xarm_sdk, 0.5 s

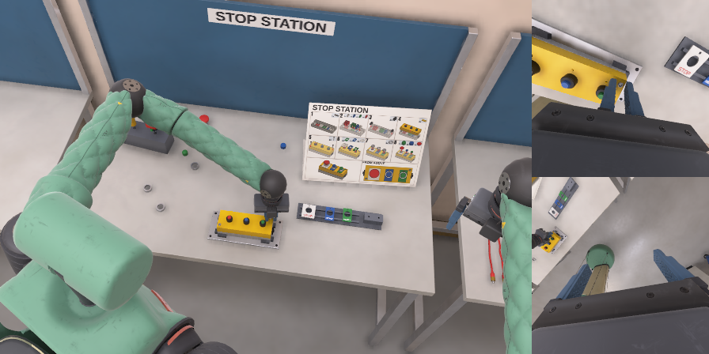R 605 -533 650, 0 0 -100, 0 -100 0, 110. L 651 0 77, 0 -1 -100, 61 -79 0, 16. Base. Camera 1 -429 1525, 45 31 -84, 59 -80 2
right.set_servo_cartesian([604.5, -533.3, 649.7, -179.9, 0.1, 0.0])
right.set_gripper_position(850)
left.set_servo_cartesian([651.2, 0.1, 76.8, 179.8, 0.2, 37.8])
left.set_gripper_position(122)
base.move(0.0, 0.0, 0.0)

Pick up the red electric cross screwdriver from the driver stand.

right.set_servo_cartesian([604.7, -533.8, 649.4, -180.0, 0.2, 0.0])
left.set_servo_cartesian([652.0, 12.5, 113.9, 179.8, 0.2, 37.3])
